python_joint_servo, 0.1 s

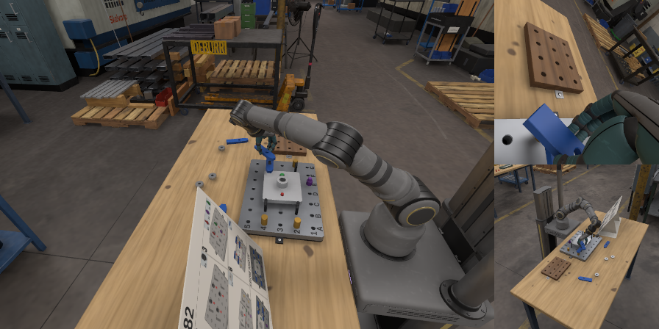R joints -9 49 -57 70 3 84 100, 443 -273 116, 1 0 -100, -74 -67 0, 23, tips 13 21 104, 18 56 105, 4 56 106. Torso joints 506. Base. Camera 408 481 633, 11 -78 -61, -99 -13 -1
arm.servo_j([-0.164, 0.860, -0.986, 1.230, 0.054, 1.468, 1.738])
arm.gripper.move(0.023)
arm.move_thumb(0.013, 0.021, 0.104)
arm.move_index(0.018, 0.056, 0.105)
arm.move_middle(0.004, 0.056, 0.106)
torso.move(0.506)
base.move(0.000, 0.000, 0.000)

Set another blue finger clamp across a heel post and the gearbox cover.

arm.servo_j([-0.198, 0.832, -1.076, 1.320, 0.094, 1.549, 1.843])
arm.gripper.move(0.009)
arm.move_thumb(0.014, 0.034, 0.101)
arm.move_index(0.017, 0.049, 0.103)
arm.move_middle(0.004, 0.051, 0.104)
